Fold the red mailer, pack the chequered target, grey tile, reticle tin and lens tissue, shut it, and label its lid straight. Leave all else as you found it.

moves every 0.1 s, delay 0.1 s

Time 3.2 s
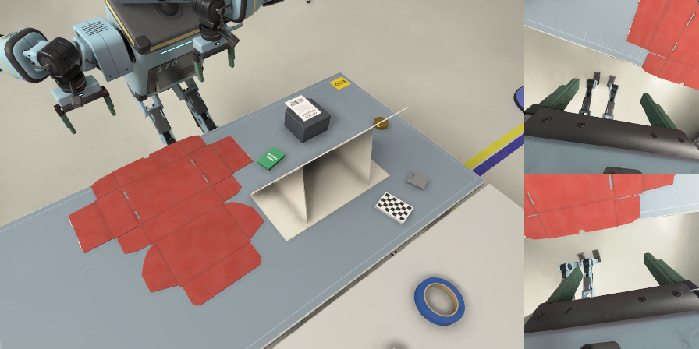C553 R372677432500600499424500436110e303640460 L459672483500600500423500436110e504632543

hold
R500497500 L500497500e502504497
R500491500e500487503 L500490501e504509492
R500483501e500477506 L500483500e503507490
R500476501499500499500e500473507 L500476500e500502490
R499473500e500472506 L499473501499500499500e497498491
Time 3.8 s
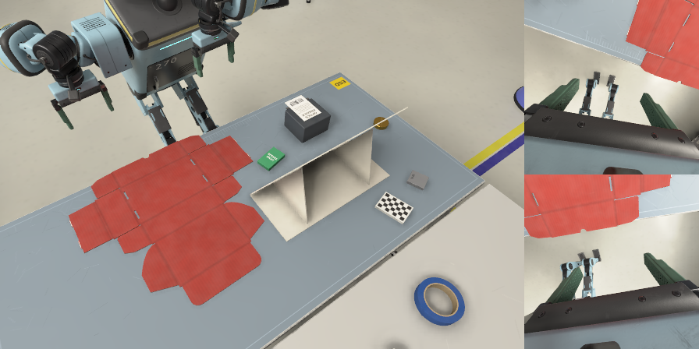C553 R372671432500600499424500436110e303635462 L459666483500600500423500436110e505634541

R499475500e501473504 L499476501e497494494
R500479500e501474503 L500480500e497491496
R501480500e501474503 L500481499e497491496
R500481500e501473503 L500481500e496493495
R500485499e501474503 L501485500501500500500e497495496
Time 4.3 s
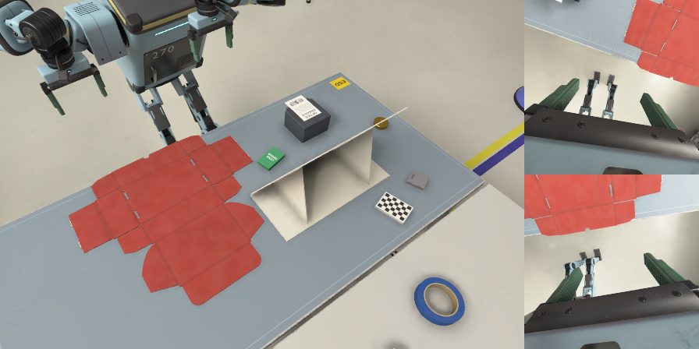C553 R372658432501600498424500436110e303620464 L458653483501600499423500436110e504631538

R500493499501500501500e501481501 L501494499501500501500e498498498
R501500499
L501502499
hold
hold
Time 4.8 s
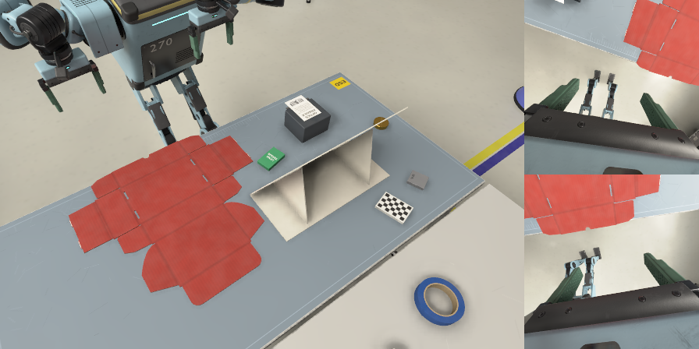C553 R372656432500600500424500436110e304612465 L459651483500600500423500436110e503630536

hold
B500499500
B501496500
B502492499
B503488498
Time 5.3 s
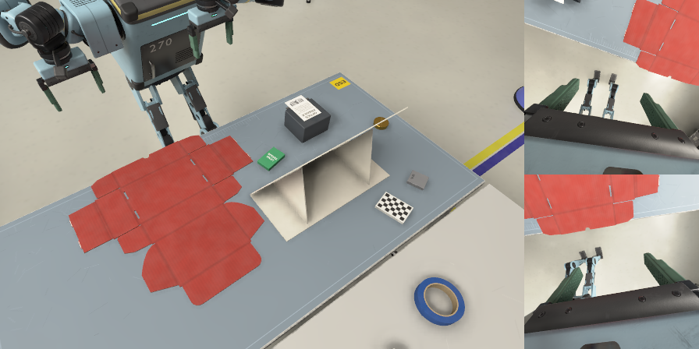C553 R372656432500600499424499436110e303612464 L459651483500600500423500436110e503630536

B503485498
B504481498
B505477498
B506474497
B506471496
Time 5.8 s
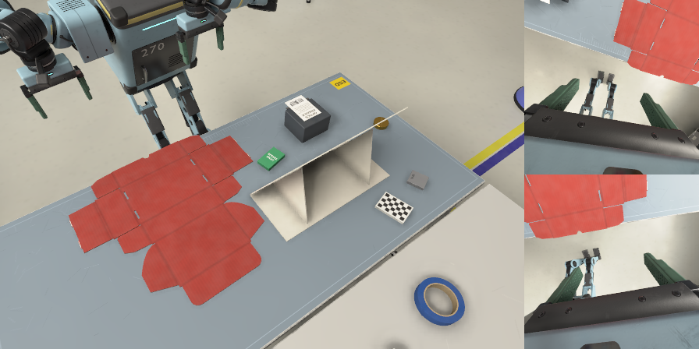C553 R364656423500600499423499436110e297612458 L451651474500600500423500437110e497630528

B506469496
B507467496
B508465496
B508464496
B508463496
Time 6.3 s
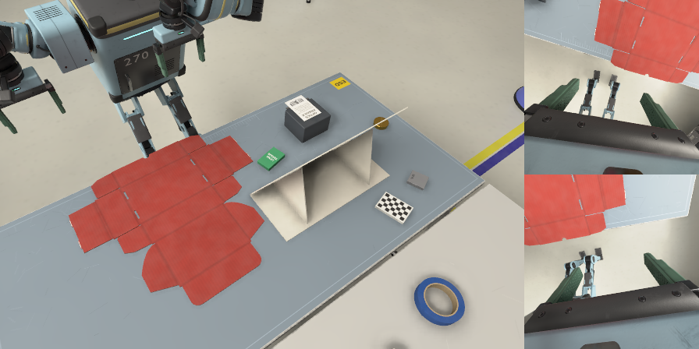C553 R352656411500600499422500437110e284612445 L440651460500600500422500438110e485630512

B508462496
B508462496
B508463495
B508464495
B508465496
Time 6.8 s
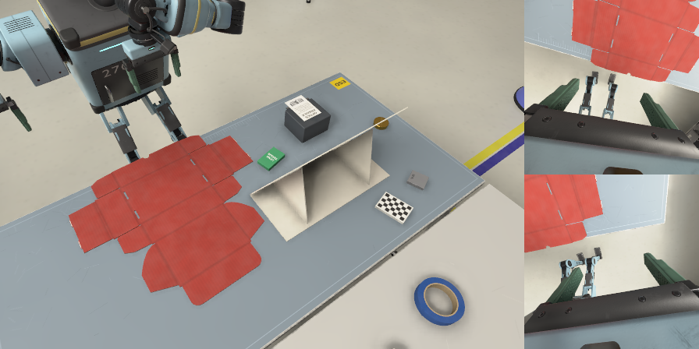C553 R334656393500600499421500439110e269612430 L423651440500600500420500439110e471630494

B507467497
B506469497
B506472496
B506475497
B505478497
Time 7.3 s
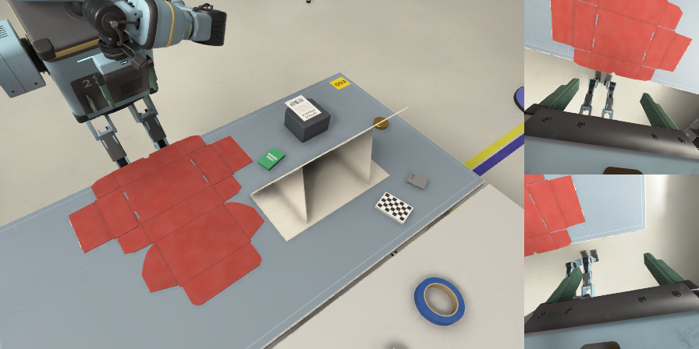C553 R321656380500600499420500440110e255612418 L410651426500600500420500441110e458630478

B504481498
B503484498
B502488499
B502492499
hold
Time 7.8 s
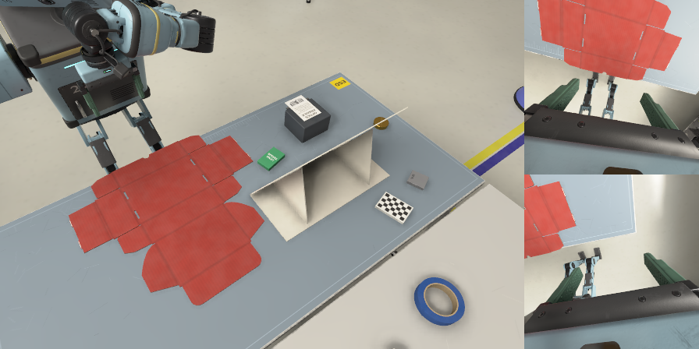C553 R314656373500600499420500440110e248612411 L403651419500600500419500441110e451630470

hold
hold
hold
hold
hold
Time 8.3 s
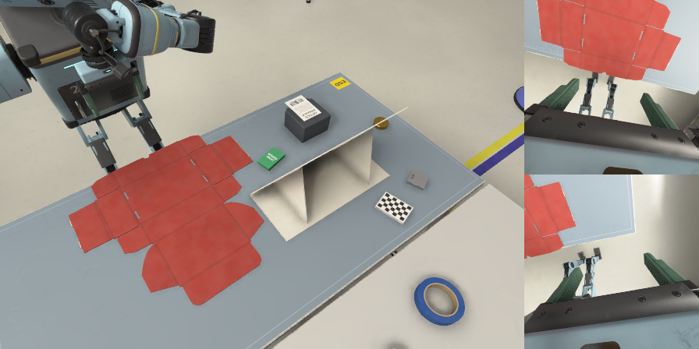C553 R314656373500600499420500440110e247612410 L403651419500600500419500441110e451630469

hold
hold
hold
R499501500500501500500
R498502499500502499500
R496504498501504497500
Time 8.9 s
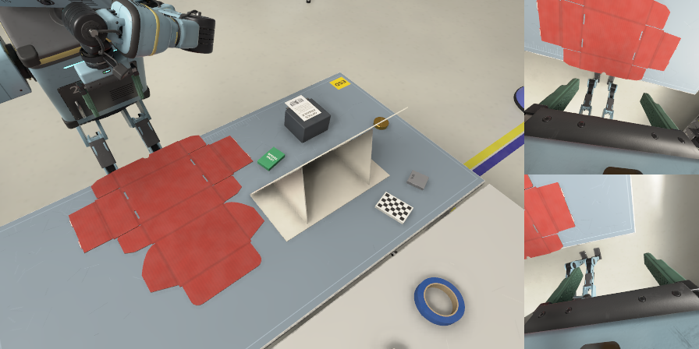C553 R314656373500600499419500441110e247612410 L403651419500600500419500441110e451630469

R494506498501505496500
R493509498501507496500
R494511497502509495500
R494514497502510494500e488520501
R496517497503510493500
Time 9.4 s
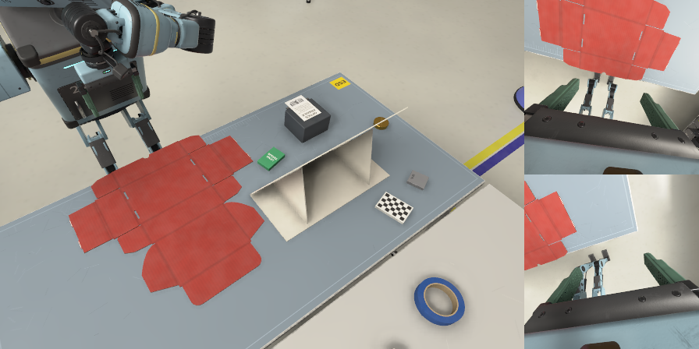C553 R310661371509600501412509453110e242620410 L403651419500600500419500441110e451630469

R499519498504510492500
R501521498505510493500
R504523498505509493500
R509525498505509493500e497538492
R515526499506507493500e501541489
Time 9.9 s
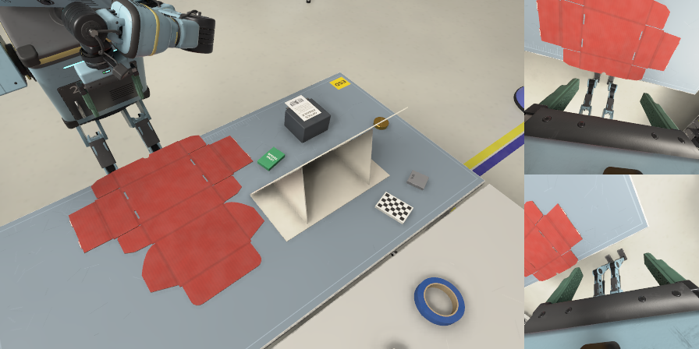C553 R311672370524597507408525471110e236636409 L403651419500600500419500441110e451630469

R521525500506506493500e506539487
R527524501506504493500e510538485
R531524502505502495500e517536482
R535522502504499497500e523531479
R539521504503497498500e527526478
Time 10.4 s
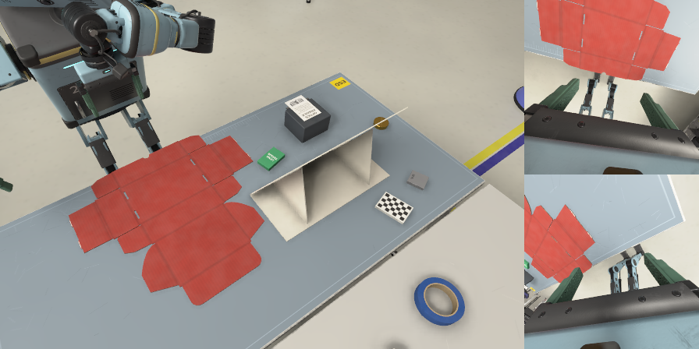C553 R325686370536592515409538482110e241658401 L403651419500600500419500441110e451630469

R543517506502496498500e530523478
R545514509501495499500e534519478
R546511511499494501500e539513477
R547507512497493502500e540507478
R546505514496492503500e542500479
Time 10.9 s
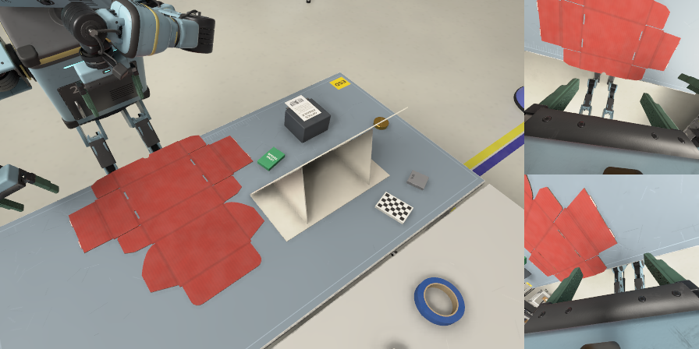C553 R349694375534592520412538474110e260670388 L403651419500600500419500441110e451630469

R544502515494492503500e542495481
R541500515493493504500e541491483
R538499515492493504500e541488486
R534498514490493504500e539484489
R530497512490494504500e536483492
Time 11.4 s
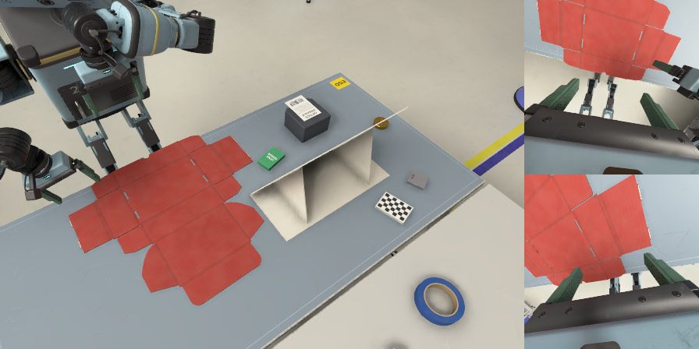C553 R371695383524596512414527457110e283667378 L403651419500600500419500441110e451630469

R526497511490495504500e534481494
R523497510489495504500e531479496
R519497508490495504500e529480498
R516496506491496503500e523483499
R513497505491497503500e520484500
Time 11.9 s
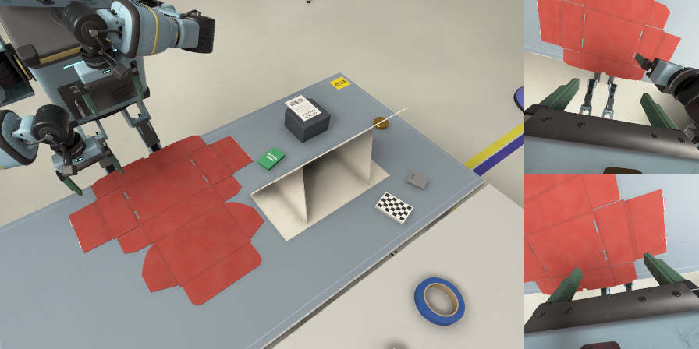C553 R384693388516599495417510445110e301656376 L403651419500600500419500441110e451630469

R510497504492498502500e517485501
R508497502494498502500e512488501
R506499501496499501500e508492501
R504499501498499500500e505494501
R501500501499499500500e503497501
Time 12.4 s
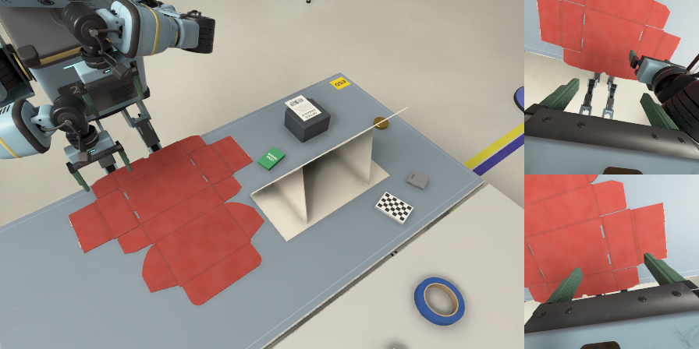C553 R389692390512598484419501442110e310649376 L403651419500600500419500441110e451630469

hold
hold
hold
R501501500500500500494 L502502501500500500460
R509510502502500502500 L509511508500500500460e513500510
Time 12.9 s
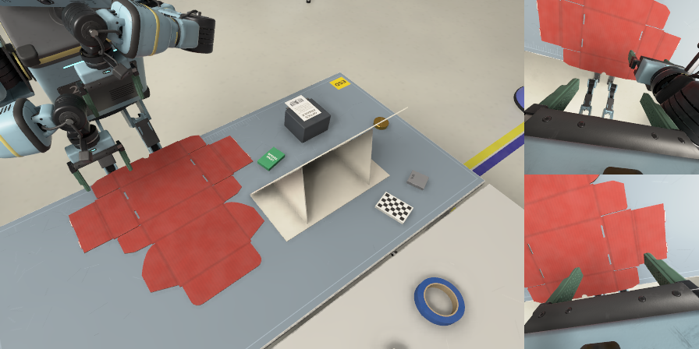C553 R389692390512598483419500441110e310648376 L403651419500600500419500441110e451630469

R518521506505500504500 L517522515500500500460e526497523
R525528509506500505500 L525530520499500500460e532496531
R528531509507500505500 L528533523500500500460e532494536
R528534509507501505500 L527535524500500501460e530501535
R526532509507500504500 L526534523500500501460e528512531
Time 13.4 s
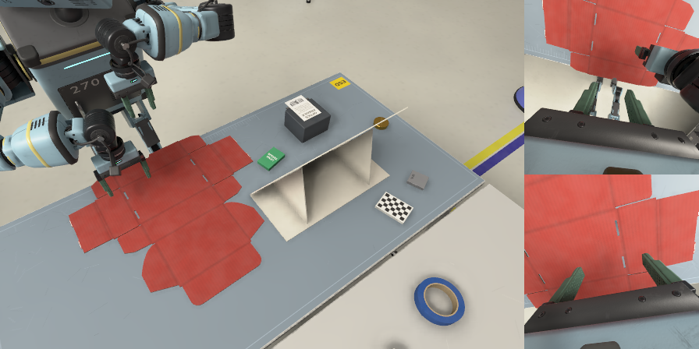C553 R401705393504600493419500441104e322654378 L415666428500600500419500441042e464628482

R520531508505500503500 L527535523500500500465e526518529
R514529505503500502500e509509505 L528536523e524521530
R508526503e509514505 L528536523e522523531
R504518501 L527534523e519520532
R501510500 L527534523
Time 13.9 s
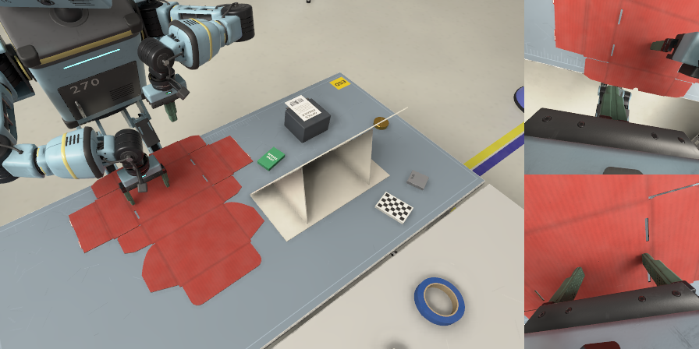C553 R409720396500600500419500442104e334662383 L430685441500600499419499441000e477638499

R500509500 L528536523500500501500
L528535522
L527535522
L525532520
L522529517
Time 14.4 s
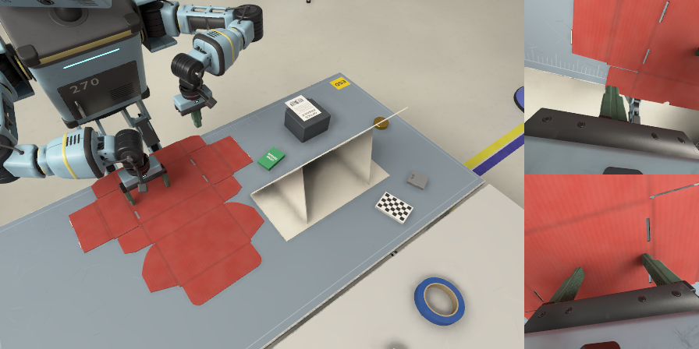C553 R409720396500600500419500442104e334663383 L444704454498600499419498441000e485649519

L514526510
L505523502
L501514499
hold
hold
